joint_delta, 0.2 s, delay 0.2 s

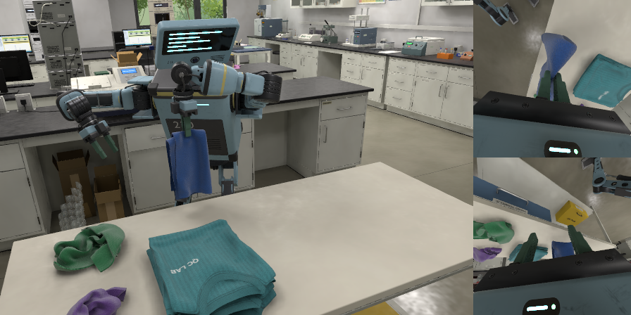R joints 116 80 -82 125 112 -70 -35, 408 -273 998, 10 51 -86, -98 20 0, 60. L joints 135 23 -84 93 109 -103 23, 478 77 1112, -1 1 -100, 77 64 0, 8. Torso joints 407. Base. Camera 1687 464 1516, -91 -16 -37, -16 99 -3

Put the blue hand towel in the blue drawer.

R501498500501499499503500 L500502501500500499498497 B489452450
